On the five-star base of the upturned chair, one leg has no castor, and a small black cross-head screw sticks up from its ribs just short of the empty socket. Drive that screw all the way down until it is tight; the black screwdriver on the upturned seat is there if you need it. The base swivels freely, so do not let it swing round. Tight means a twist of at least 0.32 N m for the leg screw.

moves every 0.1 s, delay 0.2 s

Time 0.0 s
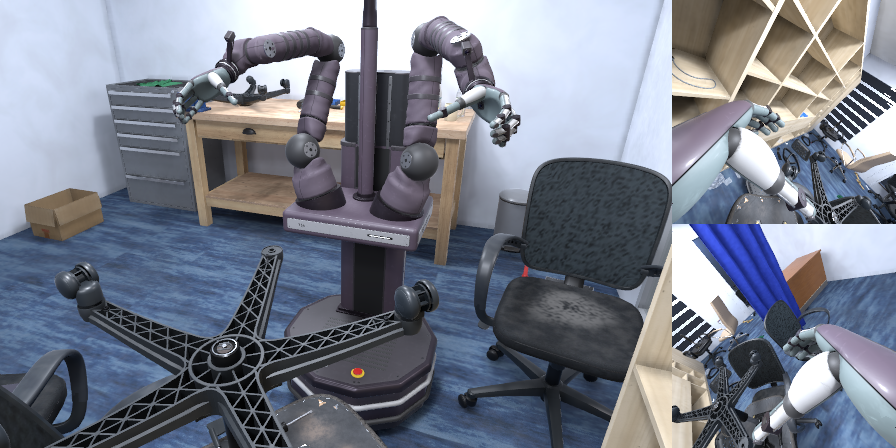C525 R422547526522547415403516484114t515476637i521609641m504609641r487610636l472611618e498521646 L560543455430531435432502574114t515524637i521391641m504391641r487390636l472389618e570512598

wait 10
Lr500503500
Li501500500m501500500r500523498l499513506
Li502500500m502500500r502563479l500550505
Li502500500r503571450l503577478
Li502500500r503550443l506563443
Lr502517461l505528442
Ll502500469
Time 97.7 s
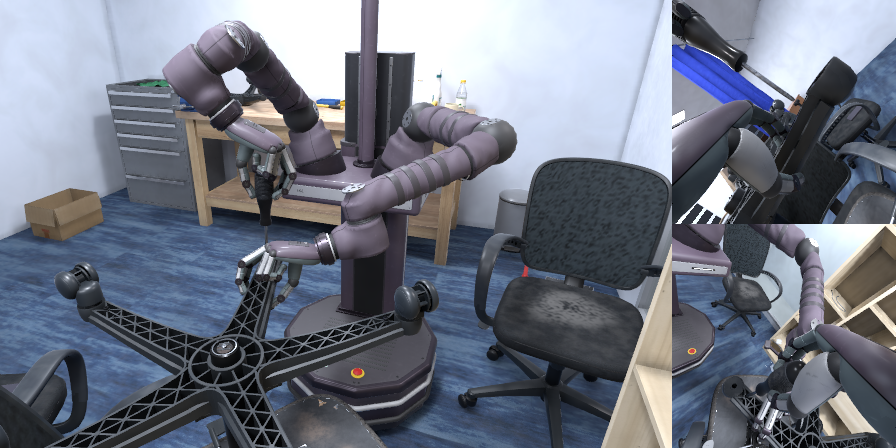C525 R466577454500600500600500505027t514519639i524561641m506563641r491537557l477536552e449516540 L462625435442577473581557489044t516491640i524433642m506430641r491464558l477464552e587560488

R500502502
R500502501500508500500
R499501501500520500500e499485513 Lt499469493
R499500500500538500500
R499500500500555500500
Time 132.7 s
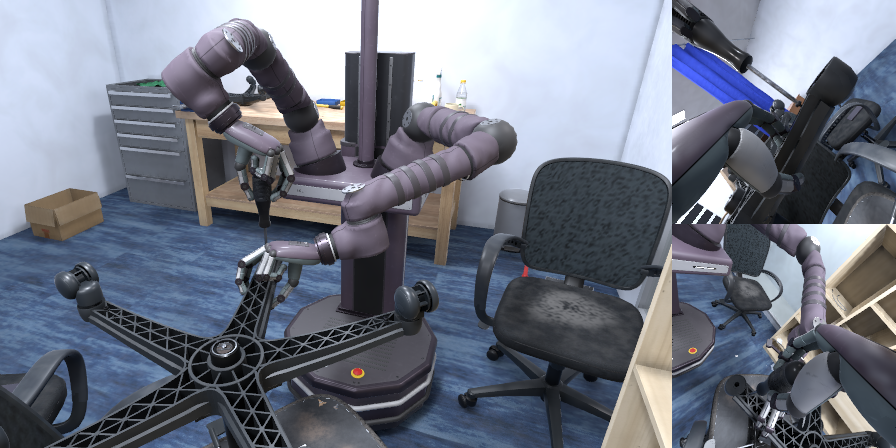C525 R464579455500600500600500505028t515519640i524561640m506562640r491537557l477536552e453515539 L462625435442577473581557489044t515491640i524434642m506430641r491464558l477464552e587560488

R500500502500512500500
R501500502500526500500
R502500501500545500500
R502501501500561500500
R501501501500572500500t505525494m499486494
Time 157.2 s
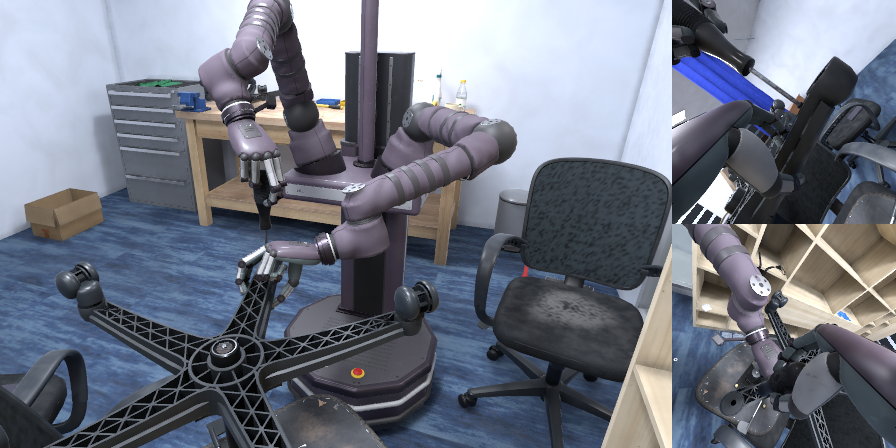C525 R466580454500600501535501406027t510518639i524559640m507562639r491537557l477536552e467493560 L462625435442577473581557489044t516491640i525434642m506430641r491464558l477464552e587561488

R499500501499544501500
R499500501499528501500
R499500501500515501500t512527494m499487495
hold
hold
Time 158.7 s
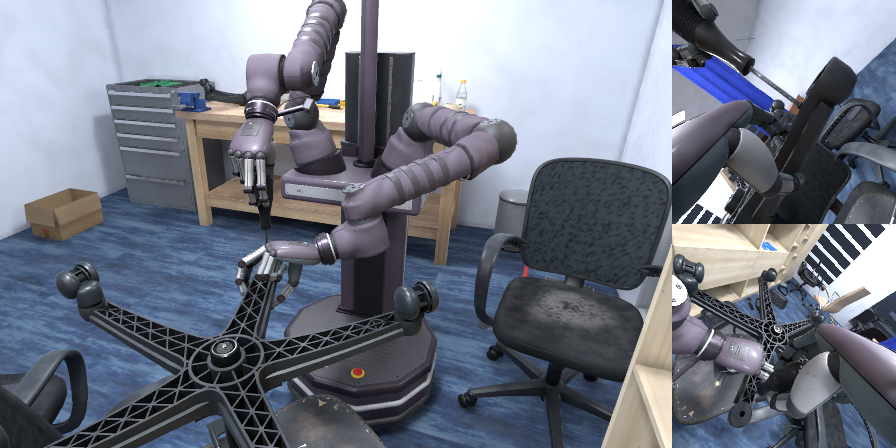C525 R465580454500600500475500403028t515518640i524560640m506561639r491537557l477536552e500496561 L462625435442577473581557489044t516491640i524434642m506430641r491464558l477464552e587561488

R499500501500526500500
R500500501500525500500
R500500501500525500500
R500500501500525500500
R499500501500526500500t512527493
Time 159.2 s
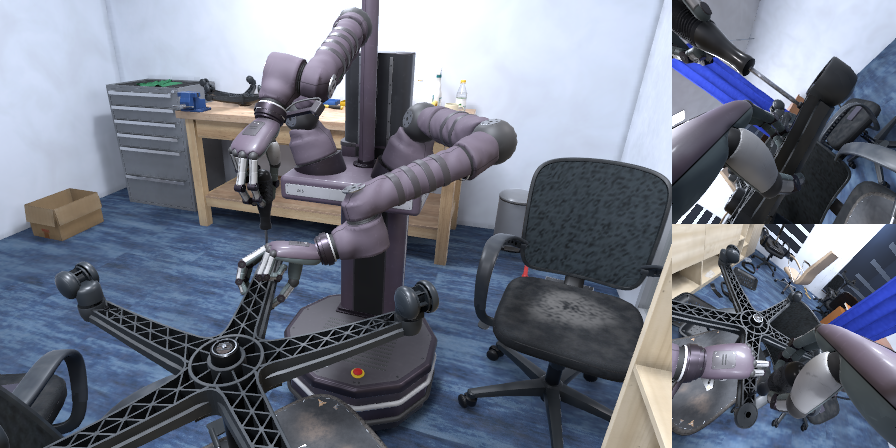C525 R465580454500600499443500418028t513518640i524559640m507562639r491537557l477536552e515506558 L462625435442577473581557489044t516491640i524434642m506430641r491464558l477464552e587561488

R499501502500526500500
R499499502500494500500t515527493 L499499501
Rt510526493m499486494
hold
hold
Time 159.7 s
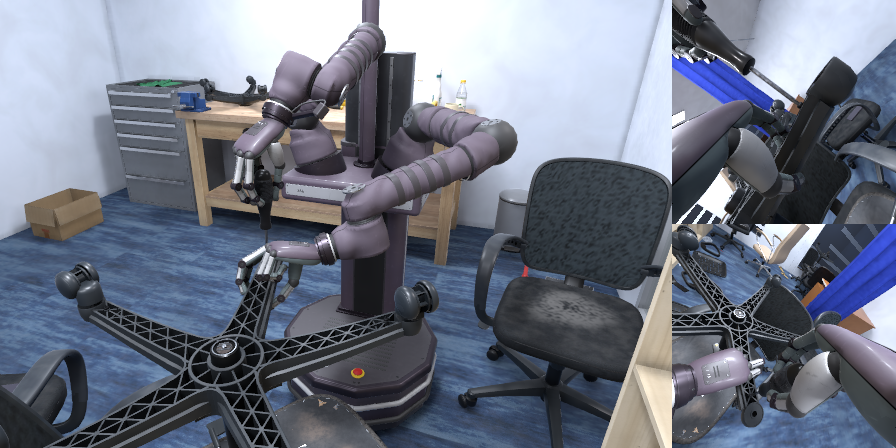C525 R465580454501600499436500424026t518519640i523558640m507562639r491537557l477536552e519509557 L462625435442577473581557489044t516491640i524434642m506430641r491464558l477464552e587561487

Rt506525494m499486494
hold
hold
Rt505525494
hold
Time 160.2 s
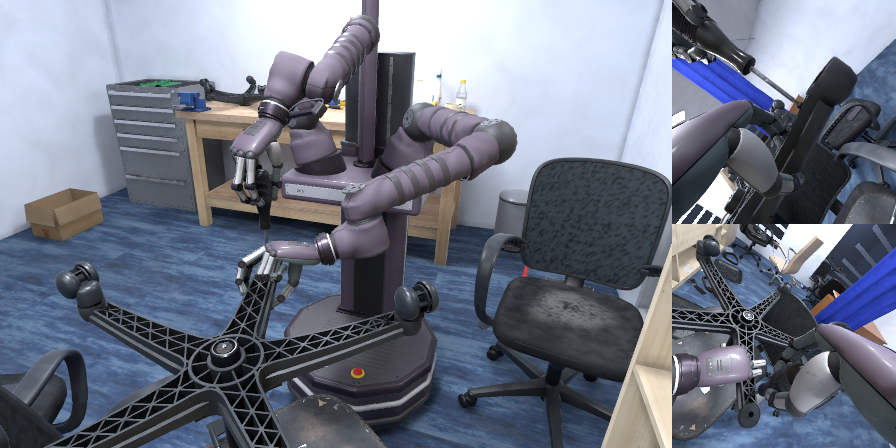C525 R465580454500600499437500422026t518519640i523558640m506562639r491537557l477536552e518508558 L462625435442577473581557489044t516491640i524434642m506430641r491464558l477464552e587561488

hold
hold
Rt504525494
hold
hold
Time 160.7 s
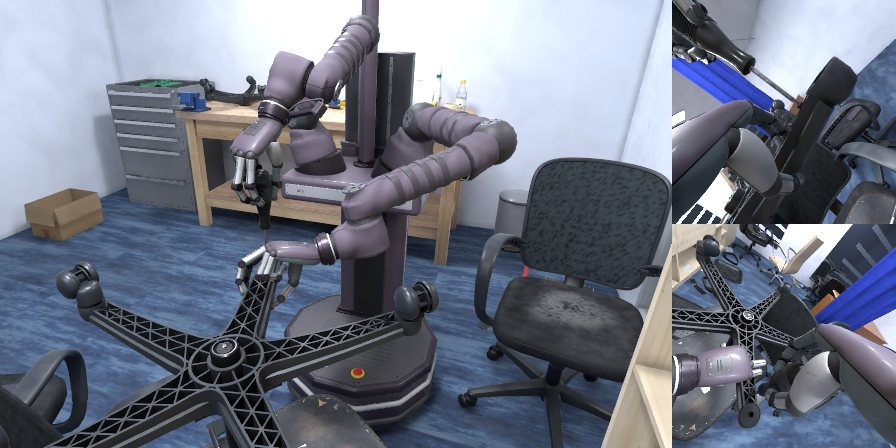C525 R465580454501600499437500422026t518519640i523558640m506562639r491537557l477536552e518508558 L462625435442577473581557489044t516491640i524434642m506430641r491464558l477464552e587561488

Lt500469493m500516494
hold
R500499501500496500500t503525494i498490496
R500499501500490500500
R499499501500485500500
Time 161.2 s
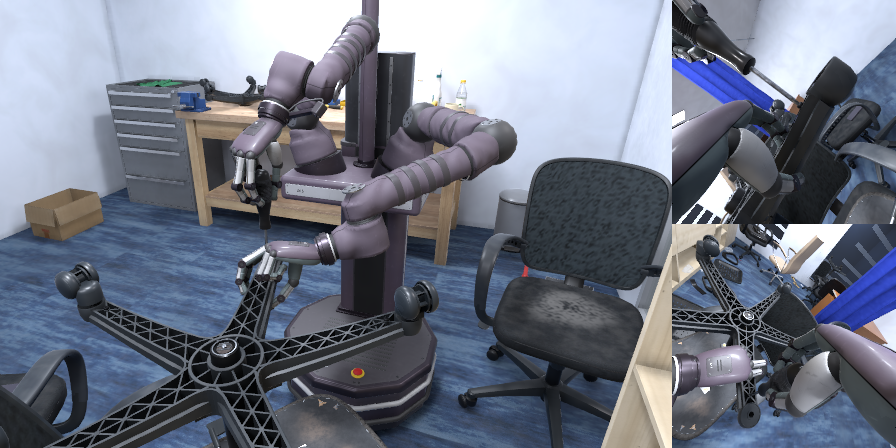C525 R465580453501600499439500421026t517519640i523558640m506562639r491537557l477536552e517508558 L462625435442577473581557489044t516491640i524433642m506430641r491464558l477464552e587561488

R499499502500484500500
R499499502500488500500
Rt500525493
R500499501
Rt498525493
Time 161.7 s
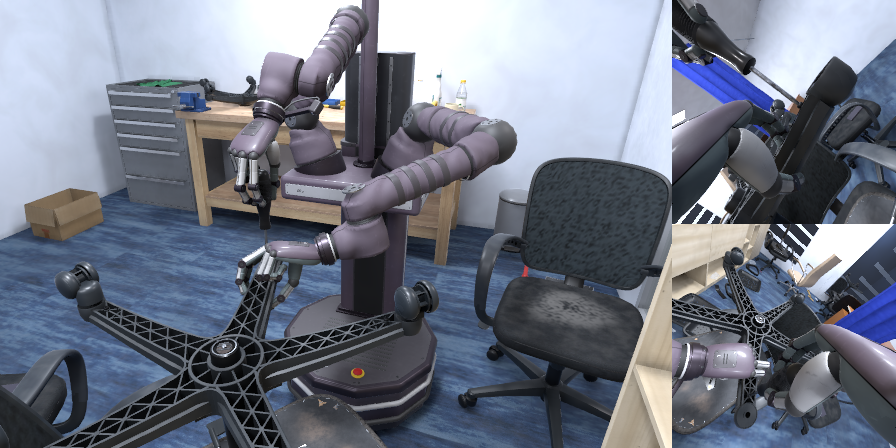C525 R465580454501600500453500412025t519519640i523558640m506562639r491537557l477536552e510502559 L462625435442577473581557489044t516491640i524433642m506430641r491464558l477464552e587561488

hold
hold
hold
hold
Rt498525493
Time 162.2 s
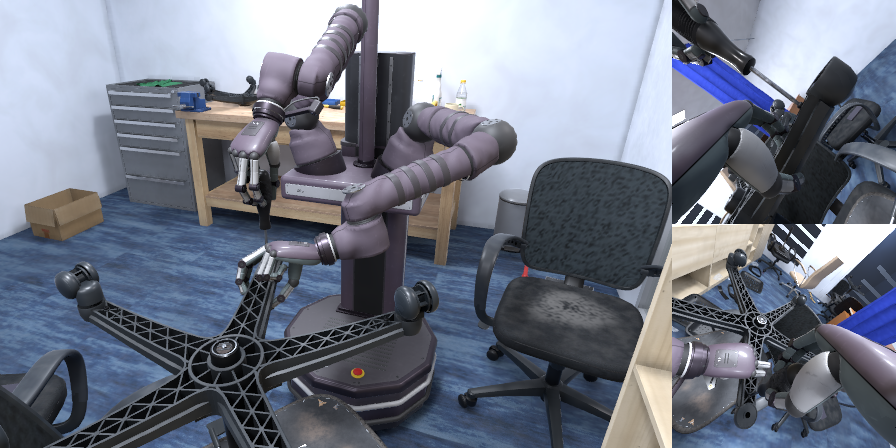C525 R465580454501600500454500411026t518519640i523558640m506562639r491537557l477536552e510502559 L462625435442577473581557489044t516491640i524433642m506430641r491464558l477464552e587561488

hold
hold
Rt497525494
hold
hold
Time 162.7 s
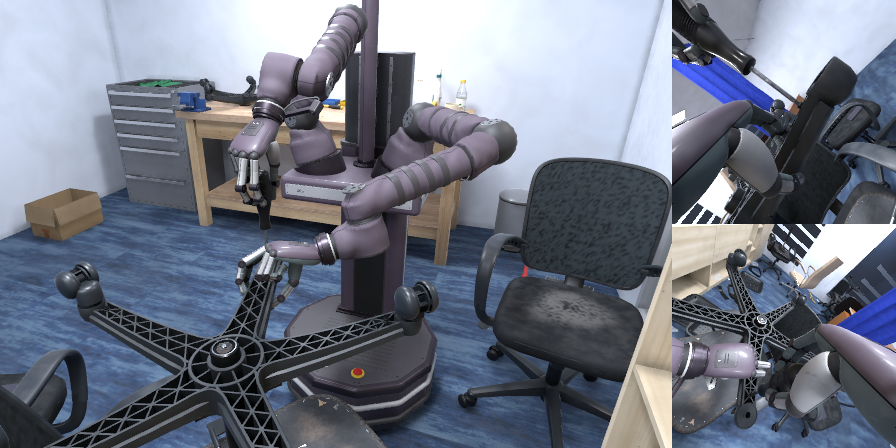C525 R465580454501600500453500411026t518519640i523558640m506562639r491537557l477536552e510502559 L462625435442577473581557489044t516491640i524433642m506430641r491464558l477464552e587561488

R498499502500503501500i499491497
R498499502500509501500
R499499501500513501500
R499499501500515500500
R499499501500514500500t496525494
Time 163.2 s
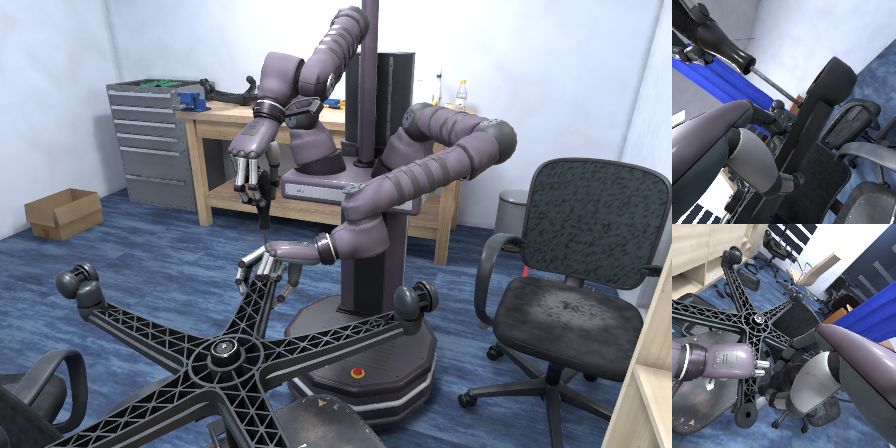C525 R465580454501600499447500415026t517519640i524558640m506562639r491537558l477536552e513504559 L462625435442577473581557489044t516491640i524433642m506430641r491464558l477464552e587561488

R499499502500512501500
R499499502500509501500
R499499502500507501500
R498499502500505501500
hold
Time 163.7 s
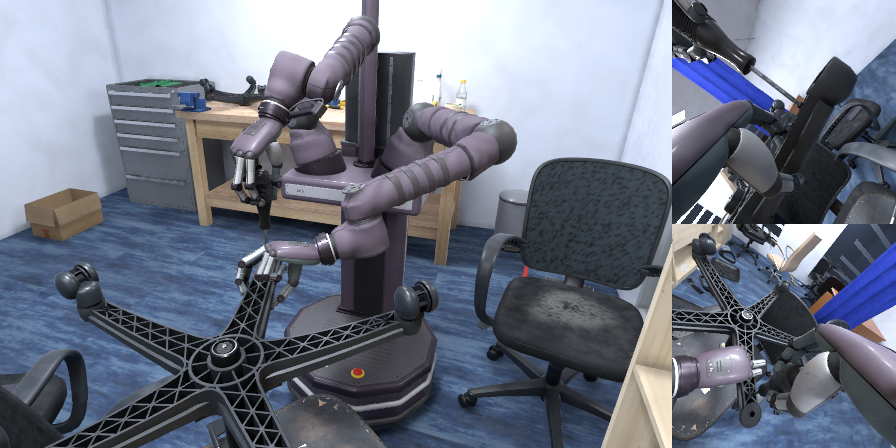C525 R465580454501600499434500425026t515518640i524557640m506562639r491537558l477536552e518509557 L462625435442577473581557489044t516491640i524433642m506430641r491464558l477464552e587561487

hold
hold
hold
Rt500526493i498493497
hold
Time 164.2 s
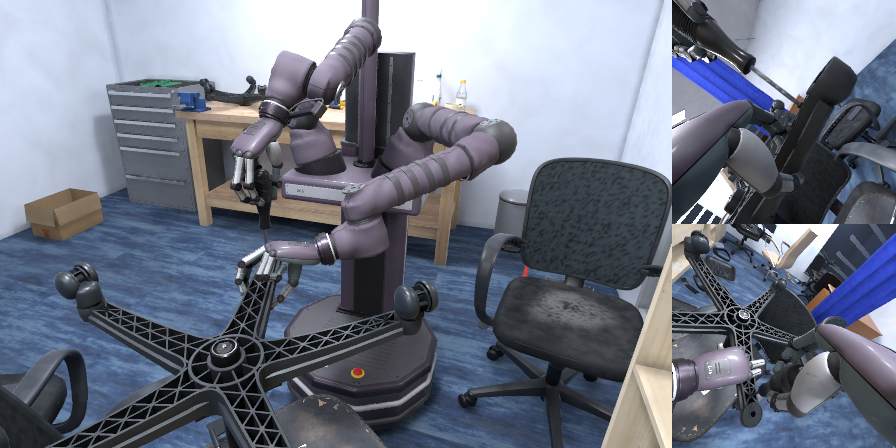C525 R465580454501600499433500426026t514518640i524557640m506562639r491537558l477536552e519510557 L462625435442577473581557489044t516491640i524433642m506430641r491464558l477464552e587561487

hold
hold
hold
R499499501500495501500
R500499501500489501500
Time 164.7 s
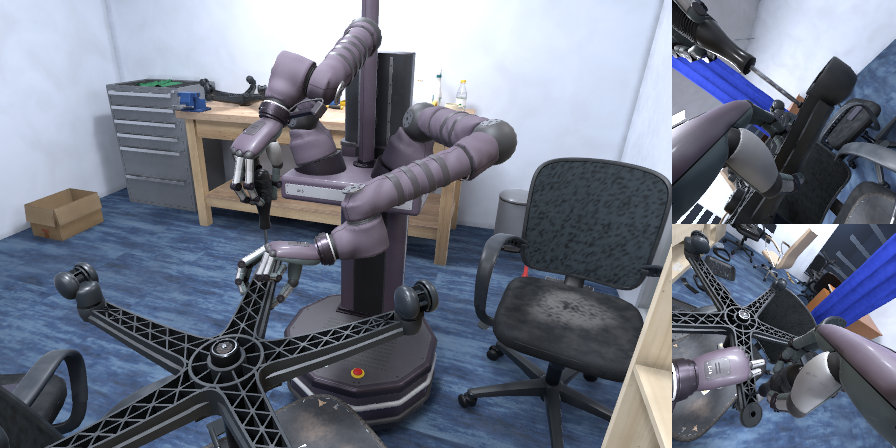C525 R465580454501600499433500426026t515518640i524557640m506562639r491537558l477536552e519510557 L462625435442577473581557489044t516491640i524433642m506430641r491464558l477464552e587561487

R500499501500485501500
R500499501500483501500
R500499501500484501500
R500499501500486501500
R500499501500491501500
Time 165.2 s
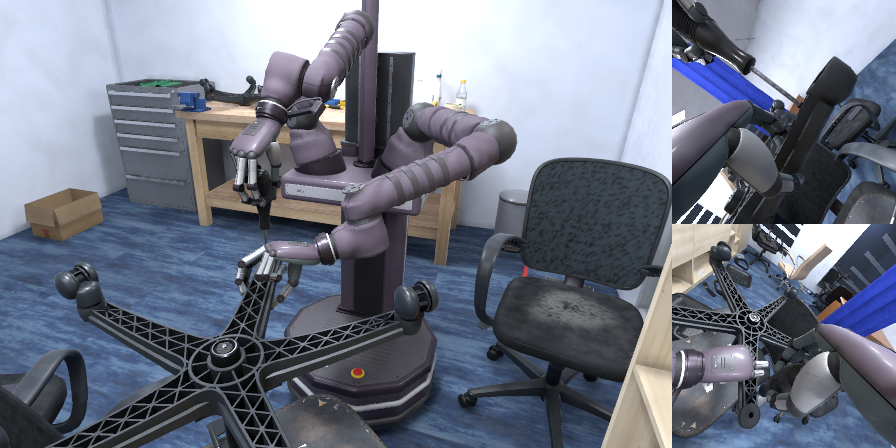C525 R465580453501600499448500415026t515518640i523557640m506562639r491537557l477536552e513504559 L462625435442577473581557489044t516491640i524433642m506430641r491464558l477464552e587561488

hold
hold
hold
hold
R499497502 Lt499484498i499508498m500509497
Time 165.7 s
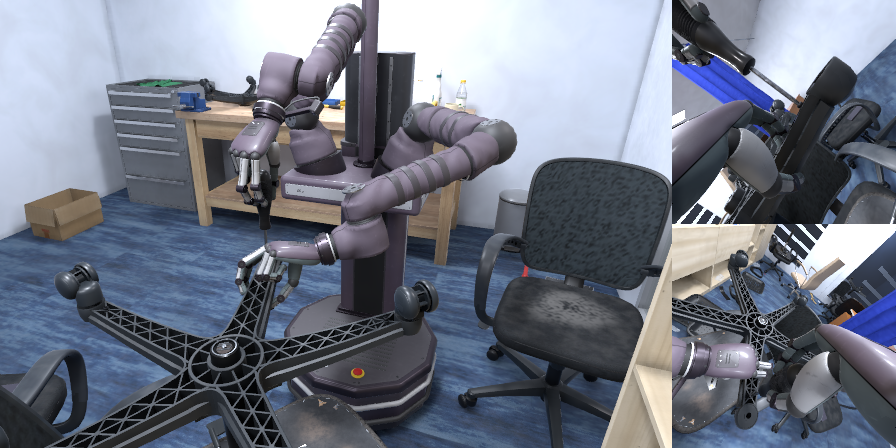C525 R465580453501600500455500411026t515518640i523557640m506562639r491537557l477536552e509501560 L462625435442577473581557489044t516491640i524433642m506430641r491464558l477464552e587561488

R499495502 Lt501500500i500501500m500501500
R499492502 Lt500502500i500498500m500498500
R499488502500499501500 Lt500504500i500496500m500496500
R499479502500496501500 Lt499509499i500486499m500490499r500502503l500501502
R497469504500492501500e487488508 Lt499511499i499483498m500488499r500503507l500502505
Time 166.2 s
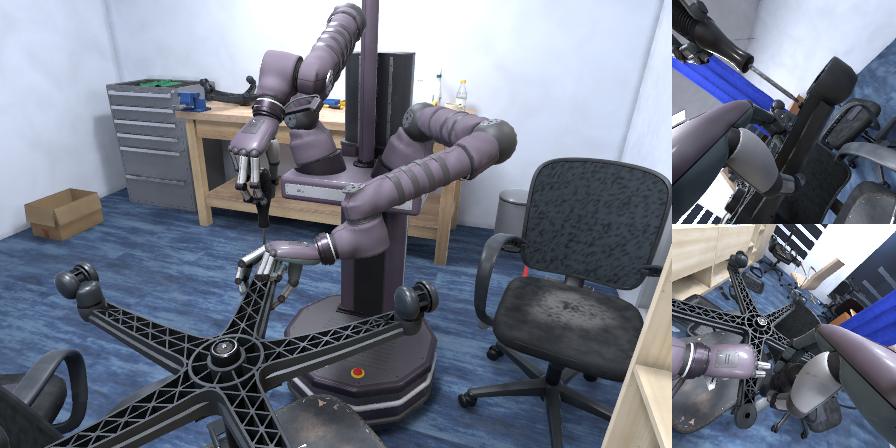C525 R465577454500600500455500411026t515519640i523557640m506562639r491537557l477536552e509501560 L462625435442577473581557489051t516494640i524430642m507426642r491464558l477464552e587560488

R488466513500490501500 Lt499504500i499489499m500492499r500504508l500502505
R479470524501489500500 Lt500499500i500497499r500501507l500502506
R471475532501488500500 Lt500496500i500502500m500501500r500501505l500502505
R467478535500488499500 L500498502l500502505
R466479537500488500500 L503495503r500501502
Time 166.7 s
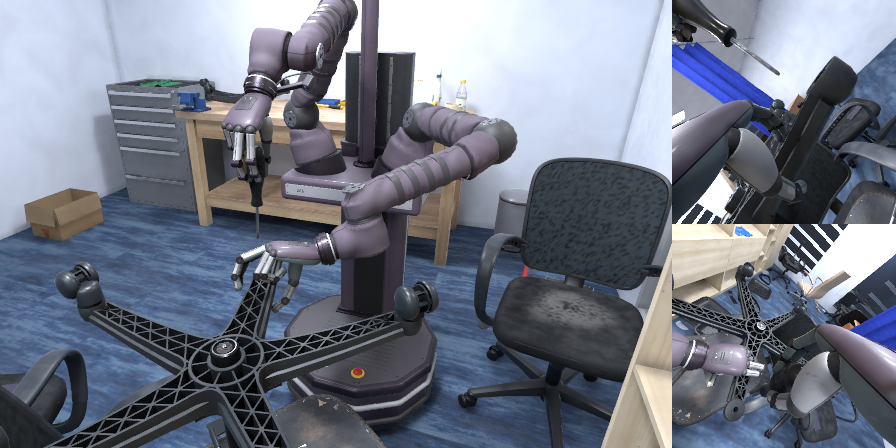C525 R460567459499600500467500406026t515519640i523557640m506562639r491537557l477536552e501493567 L462625435442577473581557489068t515500639i524417640m507417641r491467568l477467560e587560488

R467480536500488498500 L507490505r500500501
R474486530499489488500 L513479507498502500500
R480493521498490475500e424488518 L518469509495505501500
R487501513496491462500e423498501 L520460508488514502500
R492504507495491454500t499526493i499494498e433509484 L519456505481523503500
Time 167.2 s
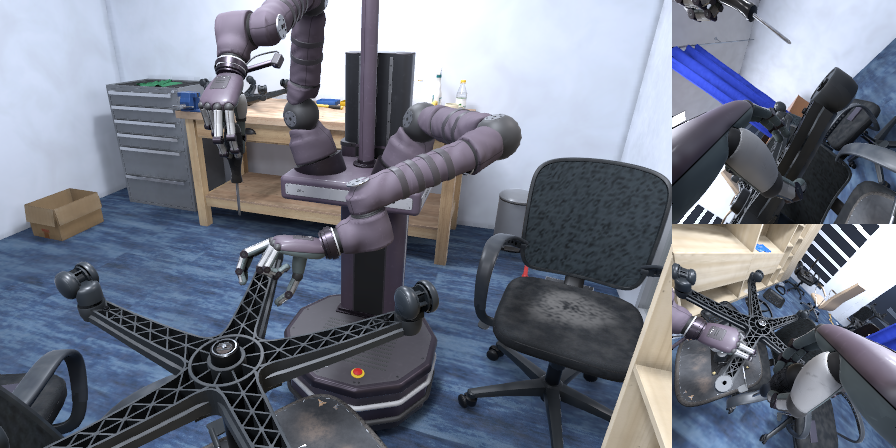C525 R449561472510599500483502402026t515519640i523557640m506562639r491537557l477536552e479483580 L465619437442576472581557486066t515499639i524418640m507418641r491468570l477468563e591557489

R497505502494492451500e442517472 L517452503476530504500
R499505499494492452500e448522467 L516451504473532504500
R499504499494494461500e458522470 L512451513474532504500
R498502500496496471500 L509452525475531504500
R500501500497498483500 L505452536476529504500
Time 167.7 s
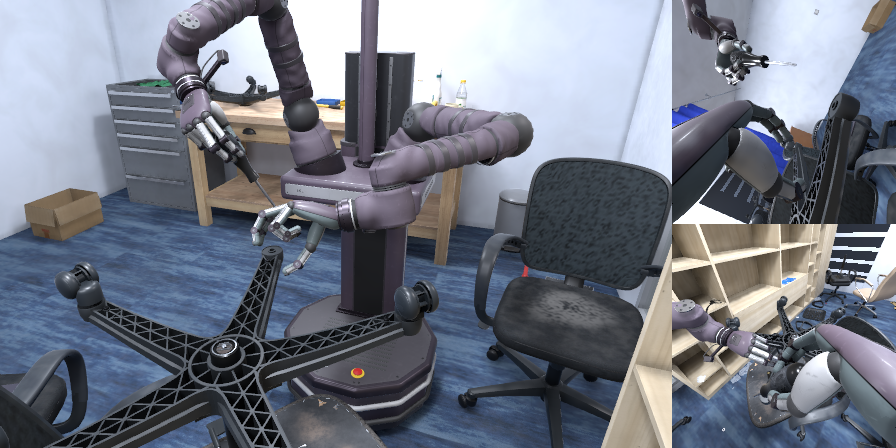C525 R450562473567574499496502400026t514519640i523557640m506562639r491537557l477536552e455488572 L471599439428564474564549441066t515499639i524418640m507418641r491468570l477468563e598558491

L503452543477528504500
R501500501 L501452546478527504500
L500452548478527504500
Rt501526493i499493497 L500452547478527504500
L499453547478527503500
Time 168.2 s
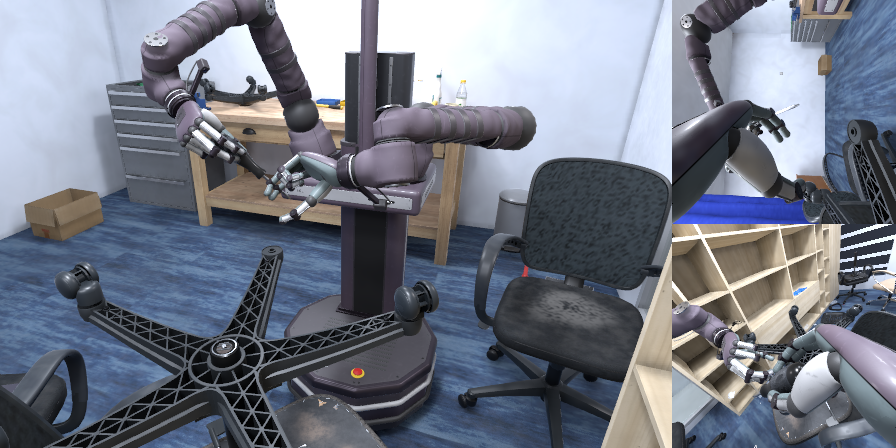C525 R451562473577564498498500400026t514519640i523557640m506562639r491537557l477536552e451491569 L472580456416553486532526409066t515499639i524418640m507418641r491468570l477468563e599553492

L493461542480524503500
L485472536484520503500
L474490524490513502500
L466505513495507501500
L468512506
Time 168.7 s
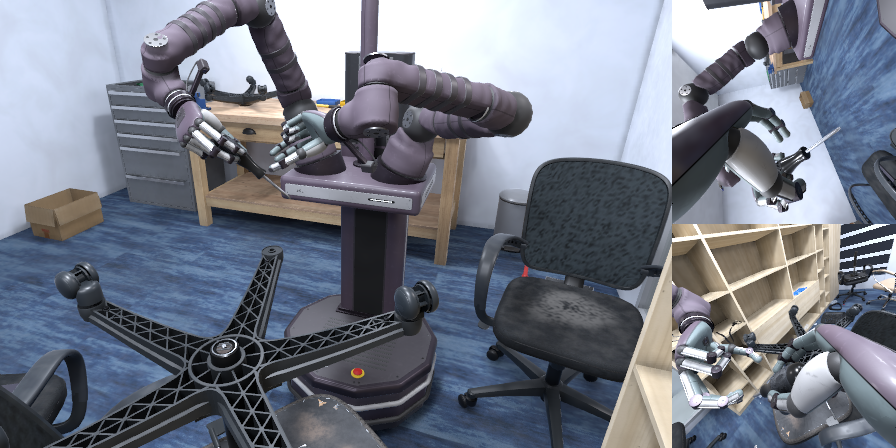C525 R450562473577564498498500400026t514519640i524557640m506562639r491537557l477536552e451491569 L467565473412547501499501400066t515499639i524418640m507418641r491468570l477468563e593546492

L476511503
Rt502526493 L487507502
hold
hold
R500499501 L500499500
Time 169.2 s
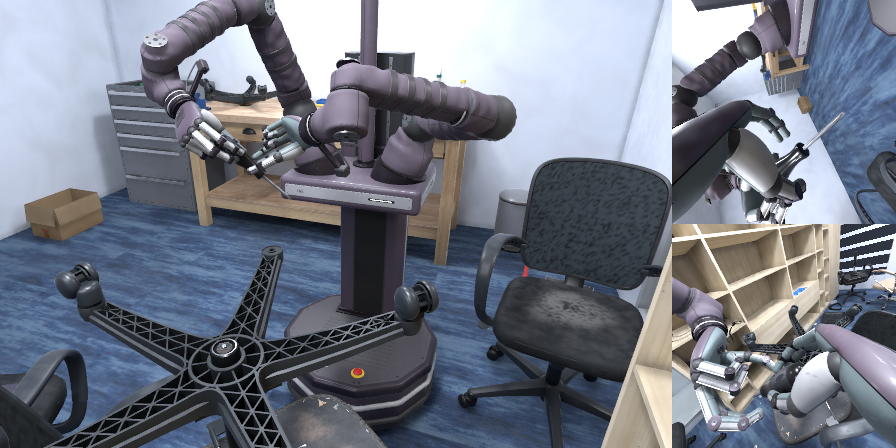C525 R450562473577564498498500400026t515519640i524557640m506562639r491537557l477536552e451491569 L459569474412547502498500400066t515499639i524418640m507418641r491468570l477468563e586548489

hold
hold
hold
hold
R502499501
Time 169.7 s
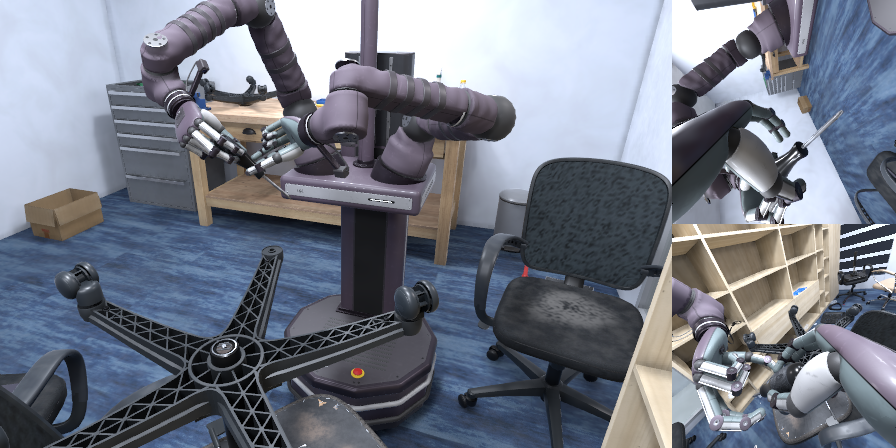C525 R450562473577564498498500400026t515519640i524557640m506562639r491537557l477536552e451491569 L459569474412547502498500400066t515499639i524418640m507418641r491468570l477468563e585548489

hold
hold
hold
hold
hold
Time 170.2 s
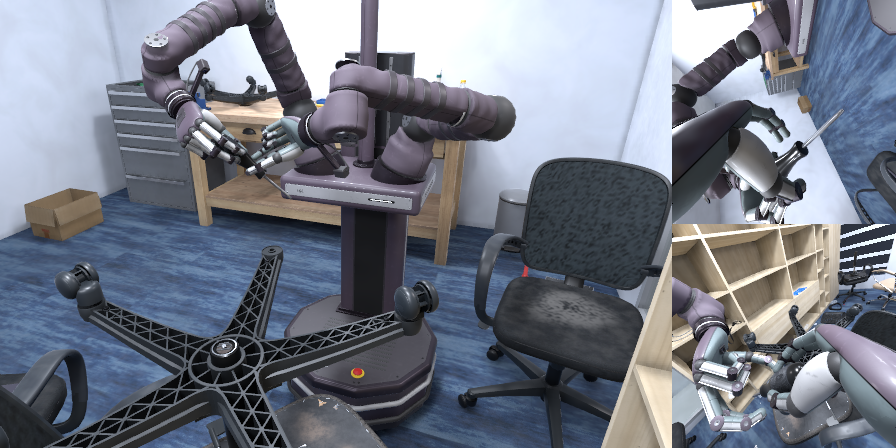C525 R451562473577564498498500400026t515519640i524557640m506562639r491537557l477536552e451491569 L459569474412547502498500400066t515499639i524418640m507418641r491468570l477468563e585548489

hold
hold
hold
hold
hold
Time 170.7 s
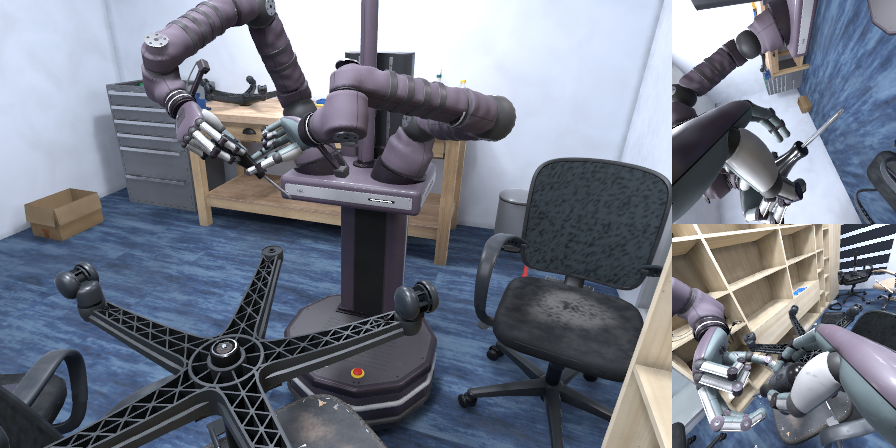C525 R451562473577564498498500400026t515519640i524557640m506562639r491537557l477536552e451491569 L459569474412547502498500400066t515499639i524418640m507418641r491468570l477468563e585548489

hold
hold
hold
hold
hold
